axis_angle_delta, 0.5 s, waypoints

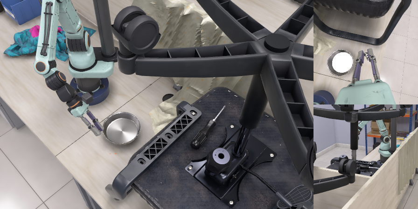R 351 101 976, 36 55 -75, 92 -32 21, 11. Camera 910 288 1828, -61 1 -79, 1 100 0

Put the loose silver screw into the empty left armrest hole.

position: 5.4 6.3 8.5; rotation: 0.86 -0.24 -0.45 36.4; gripper: 0.0
